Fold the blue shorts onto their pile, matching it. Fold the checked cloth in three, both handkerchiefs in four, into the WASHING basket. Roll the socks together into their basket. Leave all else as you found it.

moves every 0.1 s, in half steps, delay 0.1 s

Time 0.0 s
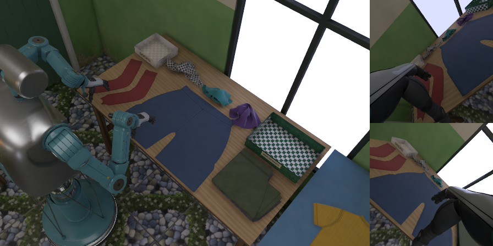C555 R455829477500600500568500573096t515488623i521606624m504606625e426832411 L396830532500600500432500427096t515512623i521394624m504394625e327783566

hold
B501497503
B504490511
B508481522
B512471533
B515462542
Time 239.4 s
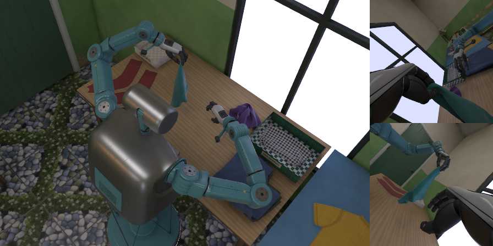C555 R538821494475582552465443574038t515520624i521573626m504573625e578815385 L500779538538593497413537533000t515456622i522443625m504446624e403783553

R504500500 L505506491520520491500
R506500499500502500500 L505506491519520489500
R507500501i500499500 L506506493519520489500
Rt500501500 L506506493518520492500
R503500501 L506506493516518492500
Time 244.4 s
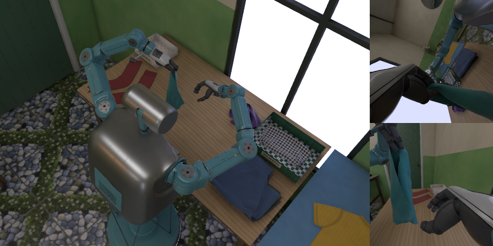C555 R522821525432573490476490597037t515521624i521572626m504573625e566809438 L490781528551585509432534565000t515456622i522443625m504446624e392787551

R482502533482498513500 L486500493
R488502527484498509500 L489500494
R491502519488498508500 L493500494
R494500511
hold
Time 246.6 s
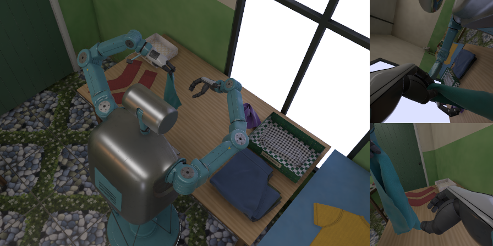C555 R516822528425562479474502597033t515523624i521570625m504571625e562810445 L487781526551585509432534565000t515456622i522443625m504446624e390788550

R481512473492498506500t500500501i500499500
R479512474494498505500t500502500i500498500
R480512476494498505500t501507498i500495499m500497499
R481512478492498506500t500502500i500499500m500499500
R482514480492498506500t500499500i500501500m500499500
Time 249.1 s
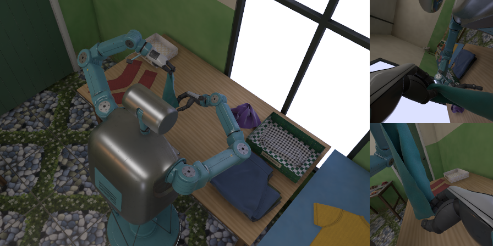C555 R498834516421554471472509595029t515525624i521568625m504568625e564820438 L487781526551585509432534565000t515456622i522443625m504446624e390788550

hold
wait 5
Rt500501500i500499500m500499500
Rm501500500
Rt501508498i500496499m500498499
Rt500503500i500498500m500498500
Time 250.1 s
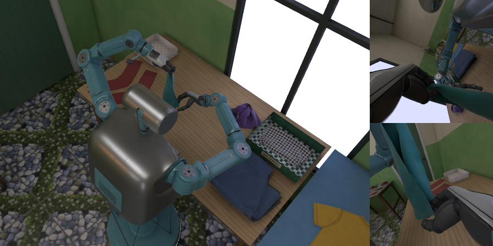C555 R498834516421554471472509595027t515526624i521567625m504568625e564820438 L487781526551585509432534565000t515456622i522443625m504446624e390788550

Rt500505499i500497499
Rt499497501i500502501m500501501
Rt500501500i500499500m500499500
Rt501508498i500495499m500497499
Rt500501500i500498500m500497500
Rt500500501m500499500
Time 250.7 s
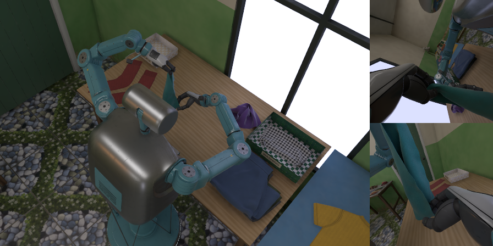C555 R498834516421554471472509595016t516533623i521563624m504565625e564820438 L487781526551585509432534565000t515456622i522443625m504446624e390788550

Rt499495502i500503501
Rt499500500i500499500m500499500
Rt501509497i500494498m500496499
Rt500504500i500497500m500497500
Rt500501500i500500501m500501500
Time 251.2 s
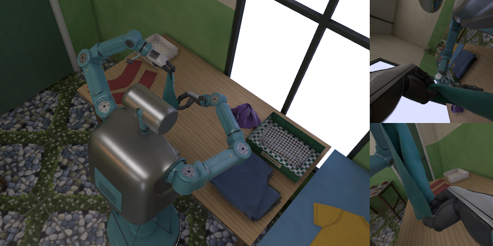C555 R498834516421554471472509595010t516536623i521560624m504562624e564820438 L487781526551585509432534565000t515456622i522443625m504446624e390788550

Rt500505499i500497500m500499500
Rt500499501i500499501m500498501
Rt500503499i500497499m500498500
Rt499496501i500501500m500500501
Rm500499500
Rt500497501i500500501
Ri500501500
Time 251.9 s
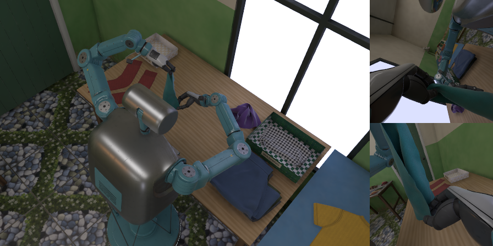C555 R498834516421554471472509595011t515534624i521560625m504560625e564820438 L487781526551585509432534565000t515456622i522443625m504446624e390788550

Rt501506499i500496499m500498499
Rt500503500i500498500m500497500
Rt500504499i500497499m500498499
Rt499498501i500501501m500500501
Rt500501500i500499500m500499500
Rt501508498i500495499m500497499
Rt502517494i499489496m500494497
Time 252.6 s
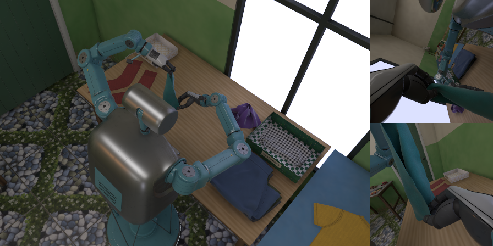C555 R498834516421554471472509595006t515537624i521557625m504558625e564820438 L487781526551585509432534565000t515456622i522443625m504446624e390788550

Rt500498501i500501501m500500501
Ri500503501m500498501
Rm500498502
Rm500495500
Rm500495500
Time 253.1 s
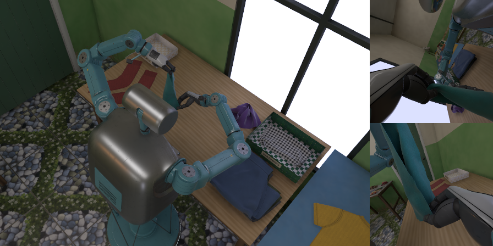C555 R498834516421554471472509595003t515537624i521557625m504553625e564820438 L487781526551585509432534565000t515456622i522443625m504446624e390788550

Rm500494500
Rt500505499i500498499m500499499
Rt501513496i500492497m500498498
Rt502520493i499487496m501496497
Rt502519492i499488496m501494497
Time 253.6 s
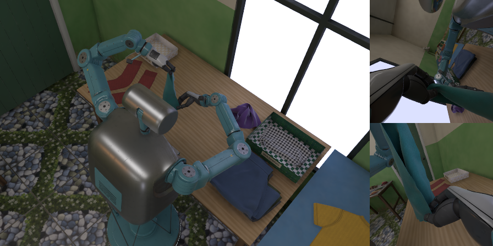C555 R498834516421554471472509595000t516541624i521554624m504549625e564820438 L487781526551585509432534565000t515456622i522443625m504446624e390788550

hold
Rt501518492
hold
Rm500494497
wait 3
Ri500489495
R502500499 L500500500500498500500
R506494495501504497500 L499500503498494501500
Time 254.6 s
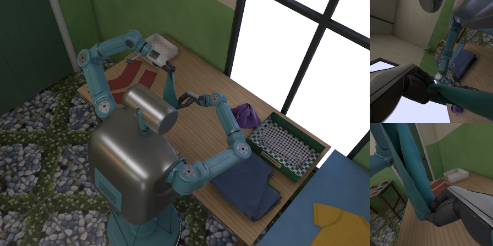C555 R498834516421554471472509595000t516542623i521553624m504548624e564820438 L487781526551585509432534565000t515456622i522443625m504446624e390788550

R514488491504508494500 L501500506498490501500
R525482486508512490500e528474470 L502500508496484502500
R529480482509514485500 L502500510495480504500
R533476480510518482500 L501500513494476505500
R534474482511520482500 L502502514492474506500
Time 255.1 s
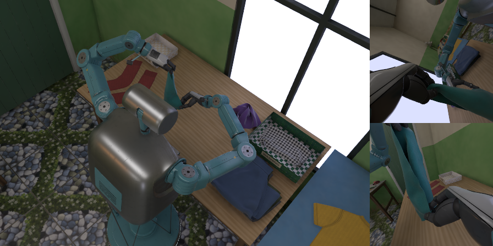C555 R504830513424563482482506598000t517542623i522553624m504547624e571813430 L488781528548587513423534554000t515456622i522443625m504446624e390787550

R534474482511520482500 L502504514494472505500
R532474483511520482500 L502506514494472507500
R530474484511520482500 L501506513494474505500
R528476485510520482500 L503504512494474505500
R525478488509520481500 L504506514494474505500
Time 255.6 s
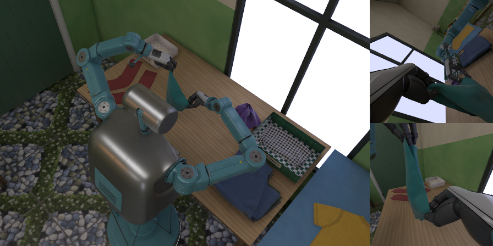C555 R513824509435576503501497600000t517542623i522553624m504547624e577803419 L488783532539590518411533531000t515456622i522443625m504446624e390785550

R524478489509520481500 L504508514494474505500e501486497
R520478491506520480500 L502510514493474503500e498488496
R521478493502520479500 L502510514492474502500
R518478496500520480500e499458494 L503514516492474502500
R518480496502522479500e497458497 L503518516492474502500
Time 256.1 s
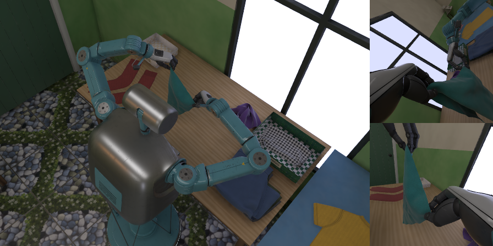C555 R519818507452586518518490598000t517542623i522553624m504547624e578793414 L488785536531593520405531506000t515456622i522443625m504446624e391783550

R518480496502522479500 L503520516492474502500
R516480497502522479500 L505522515492474502500
R514480498502522479500 L504522514492474502500
R514480498502522479500 L505522511492474502500
R514480496499522478500 L504522509492474502500
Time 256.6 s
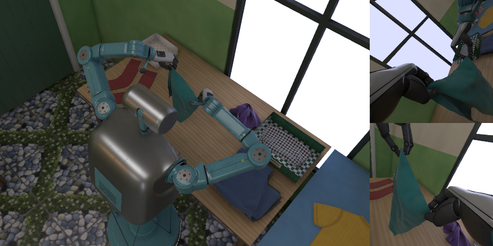C555 R525813507473592527535483592000t517542623i522553624m504547624e576784416 L489791540525595519406529481000t515455622i522443625m504446624e393783550

R512482497497520479500 L506522508493474499500
R509482496495520480500 L507522506493472499500
R510480498493522481500t501517493 L507524506493472499500
R512480497493522481500 L506524504495472498500
R510480498493522479500 L505524502494474496500
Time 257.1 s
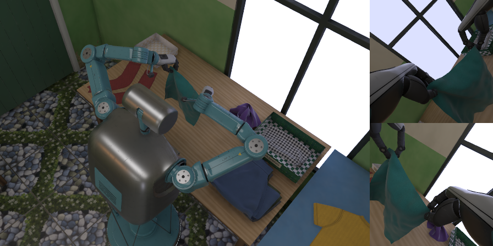C555 R529808506496596527549478584000t517542623i522553624m504547624e571774422 L491797542521596518415527456000t515455622i522443625m504446624e397782552

R507482497493520481500 L507524501494474496500
R505484497492518484500e474462521 L507524501495476498500
R505486497494514487500e473468519 L506520499496482500500
R505490497495512489500 L504514498496486500500
R502496499 L502508499
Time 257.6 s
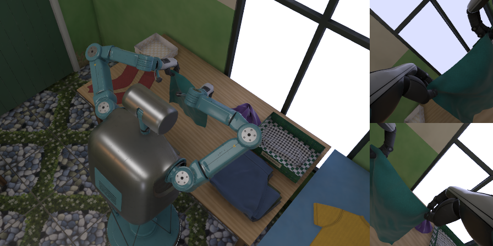C555 R531804505514597521559475577000t517543623i523554625m504547624e565766427 L492803542519597517426526438000t515455622i522443625m504446624e402781553

hold
L500500500
hold
hold
hold
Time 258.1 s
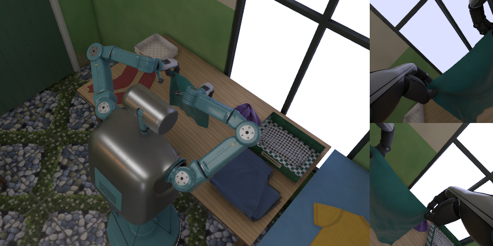C555 R531804505516597520560475576000t517543623i523554625m504547624e564765428 L492804542519597517427526436000t515455622i522443625m504446624e403781553

hold
hold
hold
hold
hold
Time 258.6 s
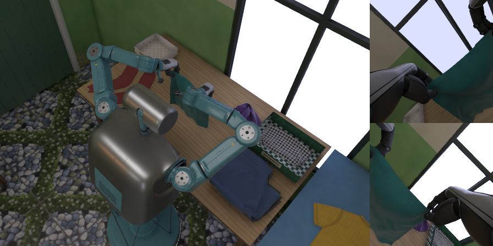C555 R531804505516597520560475576000t517543623i523554625m504547624e564765428 L492804542519597517427526436000t515455622i522443625m504446624e403781553

hold
hold
hold
hold
hold
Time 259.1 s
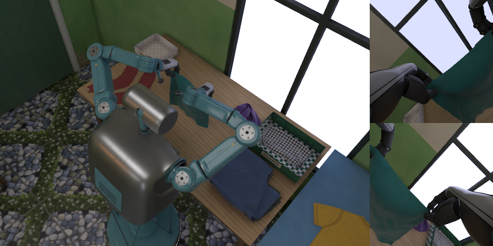C555 R531804505516597520560475576000t517543623i523554625m504547624e564765428 L492804542519597517427526436000t515455622i522443625m504446624e403781553

hold
hold
R493506494498500501500 L489508496498500501500
R485516487495500504500 L480518490495500504500
R478528481492500506500 L472528487493500508500
R477538480491500509500 L470536487492500510500
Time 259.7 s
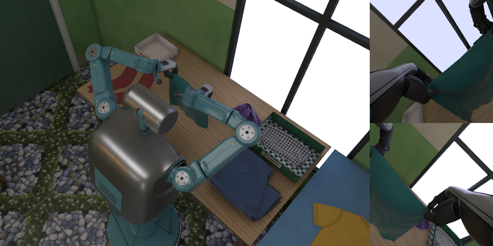C555 R529807503514598517560479577000t517543623i523554625m504547624e564766429 L489807540516598514427522436000t515455622i522443625m504446624e400783553

R483546486489500509500 L477546493490500511500
R490552493487500510500 L490552498490500511500e494512501
R501556502488500508500 L500556504492500510500e502512504
R508560507492500506500 L508558507493500508500e505516502
R513556514495500504500 L513556514
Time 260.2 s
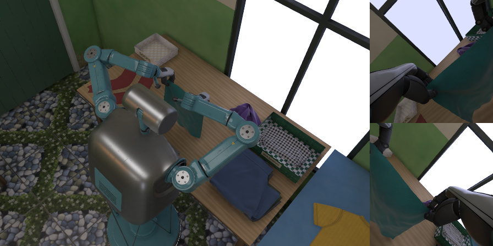C555 R527821501506600507561491578000t517543623i523554625m504547624e566773432 L486821540507600506425509434000t515455622i522443625m504446624e399787553

R521550521 L521550521499500503500
R529544529 L527544529
R534542535e503524507 L533542533
R535540537 L535542537
R535540537 L535540537
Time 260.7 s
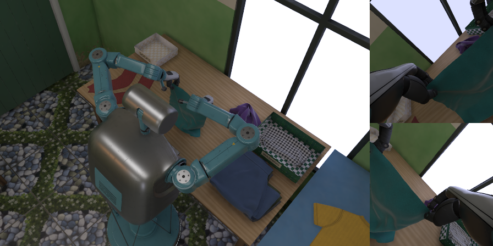C555 R533832508505600506562492578000t517543623i523554625m504547624e567779433 L492832546505600505425508434000t515455622i522443625m504446624e402791555

R534542535 L533540533
R533542533 L532542531
R530542532 L530544532
R530542532 L530544532e521512503
R530542532 L531542534
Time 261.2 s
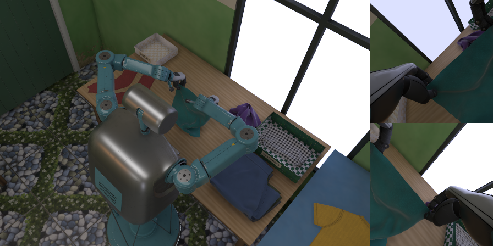C555 R543844518505600506562492578000t517543623i523554625m504547624e568789436 L502845556505600505425508434000t515455622i522443625m504446624e409797556

R533540533 L531538534
R534540535e493518514 L532538536
R535536539e491518515 L535536539
R542536542e490524518 L540536543
R543536546 L543536546
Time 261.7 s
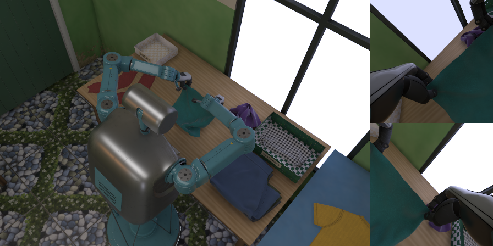C555 R552855528505600506562492578000t517543623i523554625m504547624e566795440 L511855567506600506425508434000t515455622i522443625m504446624e417801557

R539530542 L539530542
R527520529504500498500 L529520529503500497500
R505508502510500493500 L503508503508500490500
R481500478517500485500 L480500481514500483500
R462496460522500481500 L460496461519498478500e442514498
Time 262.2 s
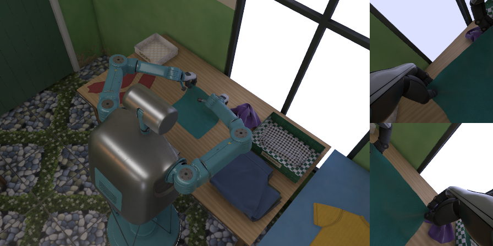C555 R557860533509599510561487578000t517543623i523554625m504547624e565799442 L516860572510599509426514435000t515455622i522443625m504446624e422804557

R453496451523500483500 L452498449520500477500e438516495
R454502448523500483500e510510484 L452502449519500478500
R456508452521502484500e504516494 L457508454518500481500
R458514458519502485500e498524501 L459512459516500482500
R463518462516500486500e495528504 L463516462514500483500
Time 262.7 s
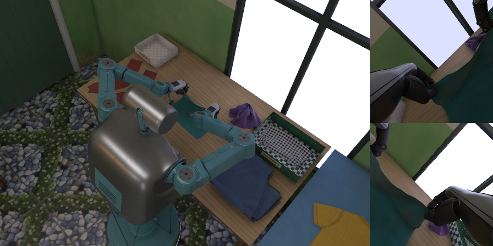C555 R545860520526591532557459571000t517543623i523554625m504547624e568803437 L504860559530591527432541439000t515455622i522443625m504446624e404811555

R470516468513500490500e495524504 L470514468511500486500i498512496
R478512477509500491500 L478512475509500491500
R488508488505500496500 L488508488505500496500
Lt502486494i499512495m500504498
hold
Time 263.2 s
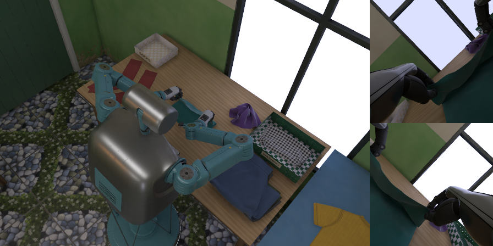C555 R540862515531587539554450568000t517543623i523554625m504547624e567807438 L499862554537587533435550442000t515456622i521443625m504446624e400814553

hold
hold
hold
R495504494503502497500 L494506496503500497500
R487510486505502496500 L487510491505500496500
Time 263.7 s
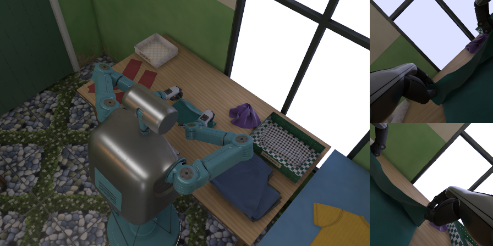C555 R540862515531587539554450568000t517543623i523554625m504547624e567807438 L499862554538587533435550443000t515456622i521443625m504446623e400814553

R477516480508502494500 L479518488506502493500
R472518473509504491500 L477522484509502491500
R471524470511506491500 L474526481510502489500
R471528470511506491500e477560508 L474528481510502489500
R471532470511506491500e476570500 L476530482510500489500
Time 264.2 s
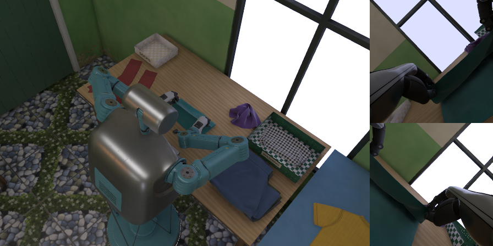C555 R534867509538581545552441561000t517543623i523554625m504547624e564814441 L494868550545581539439559447000t515456622i521443625m504446623e396819551

R471532471511506491500e473562504 L480532485510500489500
R475532474511504491500 L483532486508500490500
R477530478509504491500 L483530488507500490500
R481526482507502492500e479552488 L489524490507500492500
R487520486506502493500e487564466 L493518494506500495500
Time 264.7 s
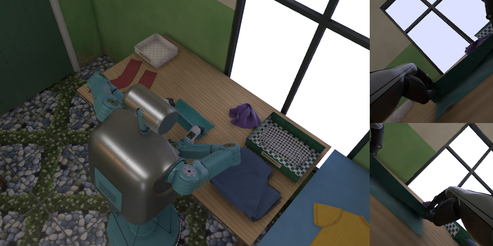C555 R527875502547573550550431553000t517543623i523554625m504547624e557829442 L489875547552573545445569453000t515456622i521444625m504446623e394825548

R496512491e493544470 L497510497
hold
hold
hold
hold
Lt502487495i500511496m500503499
